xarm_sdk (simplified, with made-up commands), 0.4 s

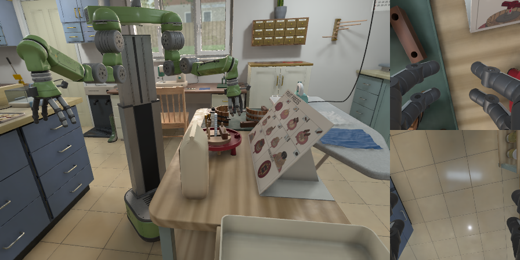R 393 -548 216, 0 0 -100, 84 55 0, 126, tips 18 -74 147, 18 74 147, -18 74 147, -18 -74 147. L 578 266 119, 16 9 -98, 52 -86 0, 35, tips 18 26 147, 18 -26 147, -18 -26 146, -18 26 146. Base. Camera 1333 -580 462, -75 55 -37, 60 80 -3
right.set_servo_cartesian([393.3, -547.6, 216.0, -179.9, 0.1, 123.1])
right.set_gripper_position(850)
right.move_thumb(18.4, -73.8, 146.7)
right.move_index(18.4, 73.7, 146.7)
right.move_middle(-18.4, 73.7, 146.7)
right.move_ring(-18.4, -73.7, 146.7)
left.set_servo_cartesian([577.7, 265.8, 118.9, 179.7, -10.6, 31.1])
left.set_gripper_position(238)
left.move_thumb(18.5, 25.6, 146.8)
left.move_index(18.4, -25.7, 146.7)
left.move_middle(-18.4, -25.8, 146.3)
left.move_ring(-18.4, 26.2, 146.5)
base.move(0.0, 0.0, 0.0)

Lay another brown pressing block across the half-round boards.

right.set_servo_cartesian([393.3, -547.4, 216.1, -179.8, 0.1, 123.1])
right.move_index(18.4, 73.6, 146.7)
right.move_middle(-18.4, 73.6, 146.7)
left.set_servo_cartesian([563.0, 308.9, 96.7, 179.9, -10.2, 47.5])
left.set_gripper_position(239)
left.move_index(18.4, -25.1, 147.1)
left.move_middle(-18.4, -25.9, 146.2)
left.move_ring(-18.4, 26.4, 146.4)
